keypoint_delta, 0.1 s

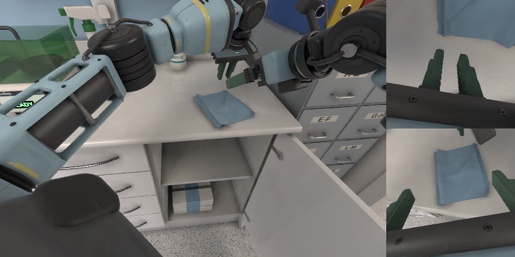R 136 179 378, -34 59 73, 91 0 42, 110. L 106 260 575, -9 94 33, -96 1 -29, 21. Head 39 41. Camera 1205, 0 66 75, 100 0 0

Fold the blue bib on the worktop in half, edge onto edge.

R500500500 L475465484461501488537500512 E499500
